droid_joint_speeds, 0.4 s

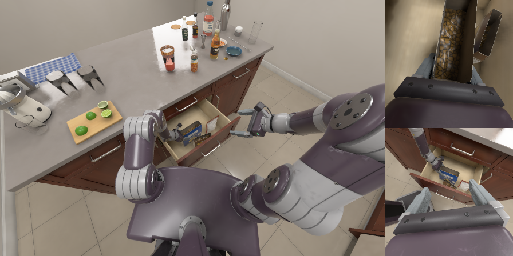R joints 26 -3 18 133 68 53 22, 361 -151 1023, 38 64 -67, 92 -30 25, 94. L joints 8 71 49 54 122 40 6, 492 130 590, 48 -48 -74, -71 -70 0, 64. Torso joints 658. Camera 10 9 1518, 51 7 -86, 13 -99 0

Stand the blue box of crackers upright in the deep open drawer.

[-0.01, 0.01, 0.00, -0.01, 0.00, 0.00, 0.01, 0.00, 0.01, 0.02, 0.00, -0.01, -0.01, 0.03, 0.01, 0.45, 0.000]
